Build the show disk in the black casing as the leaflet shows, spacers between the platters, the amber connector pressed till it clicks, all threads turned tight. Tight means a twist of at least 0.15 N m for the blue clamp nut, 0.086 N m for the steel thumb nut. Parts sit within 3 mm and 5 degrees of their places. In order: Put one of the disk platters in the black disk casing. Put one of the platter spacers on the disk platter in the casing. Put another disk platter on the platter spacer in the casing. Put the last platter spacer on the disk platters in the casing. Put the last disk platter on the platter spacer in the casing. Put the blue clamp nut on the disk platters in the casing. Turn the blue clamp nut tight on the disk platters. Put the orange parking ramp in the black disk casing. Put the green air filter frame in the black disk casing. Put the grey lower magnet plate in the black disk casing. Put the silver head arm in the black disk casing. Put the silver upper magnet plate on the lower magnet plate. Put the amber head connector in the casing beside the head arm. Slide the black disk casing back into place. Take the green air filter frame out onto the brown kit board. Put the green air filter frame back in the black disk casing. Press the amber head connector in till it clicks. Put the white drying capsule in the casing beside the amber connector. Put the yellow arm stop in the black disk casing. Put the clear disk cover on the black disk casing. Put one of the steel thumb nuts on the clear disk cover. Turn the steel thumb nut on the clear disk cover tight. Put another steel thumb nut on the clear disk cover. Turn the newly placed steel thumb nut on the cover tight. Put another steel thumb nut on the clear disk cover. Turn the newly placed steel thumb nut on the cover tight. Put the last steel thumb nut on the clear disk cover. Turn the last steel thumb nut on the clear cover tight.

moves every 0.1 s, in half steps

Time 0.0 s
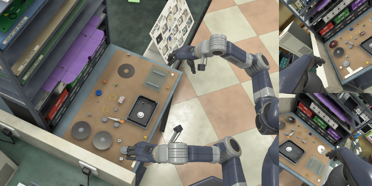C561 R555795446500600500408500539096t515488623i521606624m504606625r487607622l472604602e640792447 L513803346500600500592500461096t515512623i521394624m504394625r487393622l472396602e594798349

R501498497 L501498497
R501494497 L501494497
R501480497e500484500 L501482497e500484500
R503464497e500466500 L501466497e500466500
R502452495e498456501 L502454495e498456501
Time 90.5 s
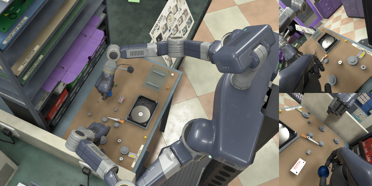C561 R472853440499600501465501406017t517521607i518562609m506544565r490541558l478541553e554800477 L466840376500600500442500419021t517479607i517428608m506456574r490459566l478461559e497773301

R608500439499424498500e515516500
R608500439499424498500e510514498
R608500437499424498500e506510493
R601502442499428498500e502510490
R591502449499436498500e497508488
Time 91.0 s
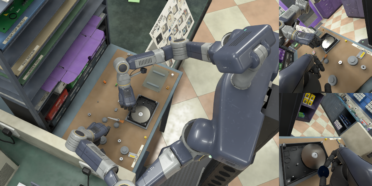C561 R500853423499600501534501406017t517521607i518562609m506544565r490543557l478542552e558804477 L466840376500600500442500419021t517479607i517428608m506456574r490459566l478461559e497773301

R572508460499450498500e497508488
R544518475499470498500
R523520487499486498500
R509510496499494498500
hold
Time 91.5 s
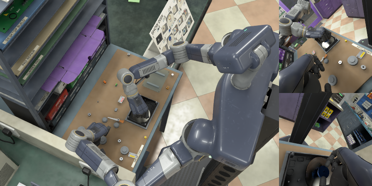C561 R511857417500600500557500418017t517521607i518562609m506544565r490543557l478542552e558806475 L466840376500600500442500419021t517479607i517428608m506456574r490459566l478461559e497773301

hold
R503498501
R502500499503500492500
R500500496508500479500
R499502494511500475500
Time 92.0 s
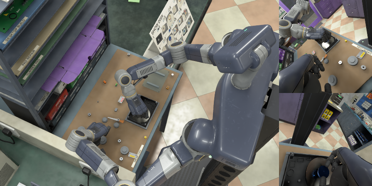C561 R511857417505600502557499418017t517521607i518562609m506544565r490543557l478542552e555804472 L466840376500600500442500419021t517479607i517428608m506456574r490459566l478461559e497773301

R499504494509500482500
R503504497507500490500
hold
R503500503
R503502501
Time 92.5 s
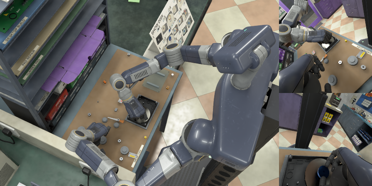C561 R511858416517598508557497418017t517521607i518562609m506544565r490543557l478542552e550802468 L466840376500600500442500419021t517479607i517428608m506456574r490459566l478461559e497773301

R503504501
R503506501
R503506501
R503504501
R503502501
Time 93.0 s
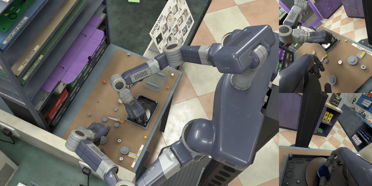C561 R511859416517598508557497418017t517521607i518562609m506544565r490543557l478542552e551803468 L466840376500600500442500419021t517479607i517428608m506456574r490459566l478461559e497773301

hold
hold
R503502501500512500500
R502502499503526501500
R502502499508546503500
R501502497511564506500e550526532
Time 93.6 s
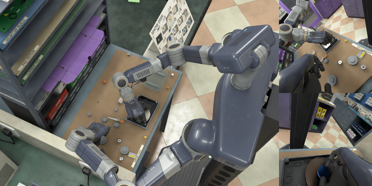C561 R511859416517598508540500408017t517521607i518562608m506544565r490543557l478542552e555806471 L466840376500600500442500419021t517479607i517428608m506456574r490459566l478461559e497773301

R501502497514574507500
R499502498514578507500
R499500498511576506500
R499500498511574506500e557530509
R499500498511572506500
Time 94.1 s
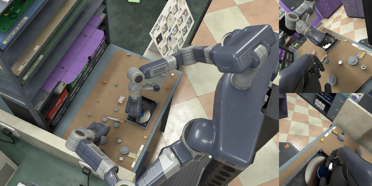C561 R510860416517598508471513405017t516520608i518561608m506544565r490543557l478542552e571814476 L466840376500600500442500419021t517479607i517428608m506456574r490459566l478461559e497773301

R500500500511568506500
R500500500511568506500
R499500498511562506500
R501498497507538506500
R503498497503514503500
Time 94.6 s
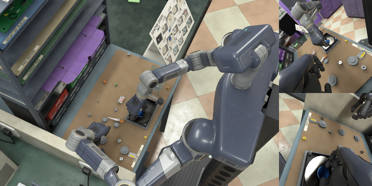C561 R509860417516598507425517436018t516520608i518561608m506544565r490543557l478542552e582821473 L466840376500600500442500419021t517479607i517428608m506456574r490459566l478461559e497773301

hold
hold
Rt501503498i500497499
R505498496t500501499i500499499
R505498497t500499500i500501500
R506498499499500498500t500497500i500502500
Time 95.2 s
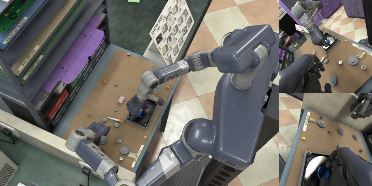C561 R509860417516598508424518437018t516520608i518561608m506544565r490543557l478542552e582821473 L466840376500600500442500419021t517479607i517428608m506456574r490459566l478461559e497773301

Rt498496500i500504500
R503498503t499494501i499509500m500500501r500499501l500499501
R504498505t500499499i499511500m500499505r500498503l500498504 L503498501
R506500504t502503499i499508500m500499507r500497504l500500503
R505500502t501506498i499504500m500500506r500499506l500500503
